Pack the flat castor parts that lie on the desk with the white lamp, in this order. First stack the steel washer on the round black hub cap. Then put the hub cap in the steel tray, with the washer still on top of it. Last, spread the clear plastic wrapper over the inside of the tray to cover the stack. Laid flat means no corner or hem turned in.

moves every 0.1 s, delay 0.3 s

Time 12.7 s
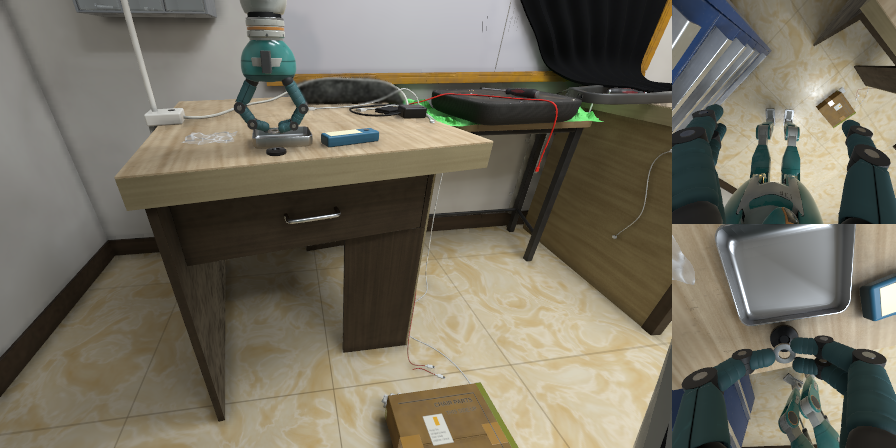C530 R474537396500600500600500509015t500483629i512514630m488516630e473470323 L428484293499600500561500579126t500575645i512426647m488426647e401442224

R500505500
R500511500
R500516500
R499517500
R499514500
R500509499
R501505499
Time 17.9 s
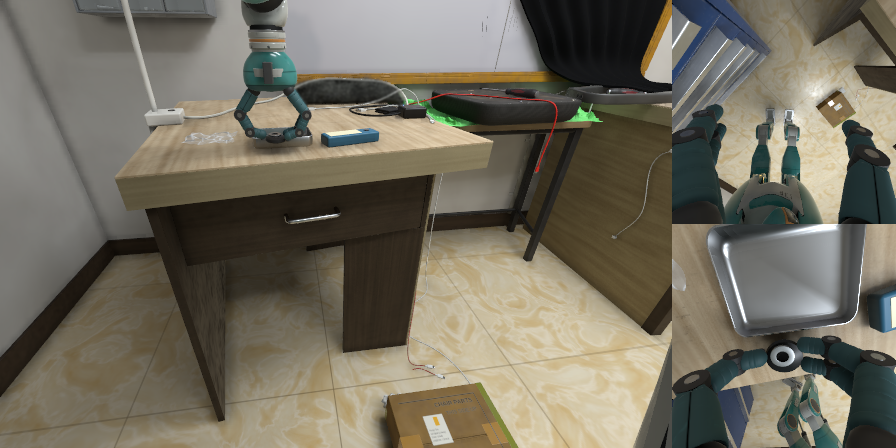C530 R474540399500600500599500510031t500475629i512521631m488524630e475472325 L428484293499600501561500579126t500575645i512426647m488426647e401442224

R501500524500496500500
R501502521501497501500
R501505516501498501500
R500510510
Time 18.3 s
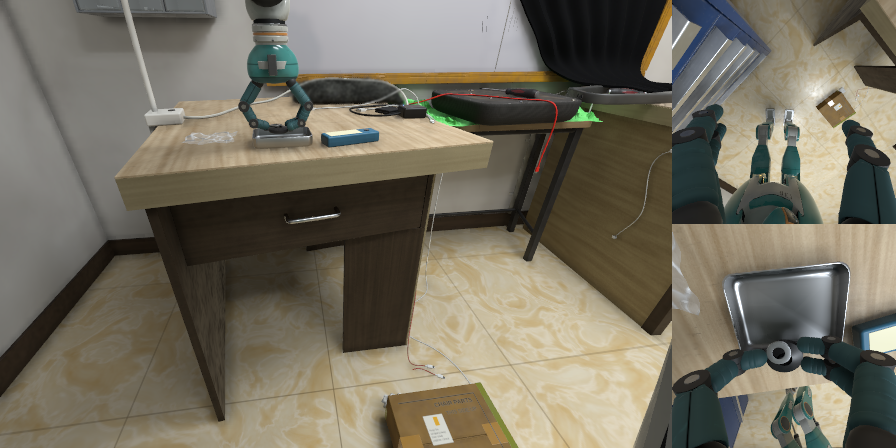C530 R474539408500600500599500516031t500475629i512521631m488524630e482472333 L428484293499600501561500579126t500575645i512426647m488426647e401442224

R500514505500499500500
R500514501
R499511500500500501500
R499508500
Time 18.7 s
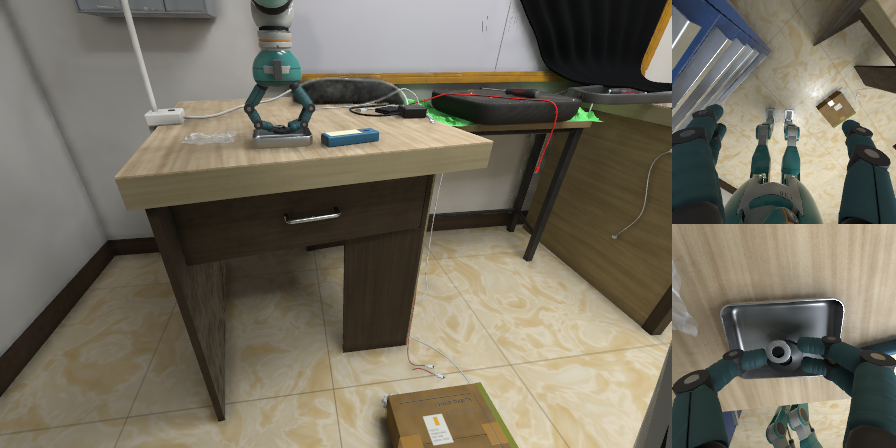C530 R475542414500600501598500519031t500475629i512521631m488524630e493474341 L428484293499600501561500579126t500575645i512426647m488426647e401442224

R500505500
hold
R500502500
hold
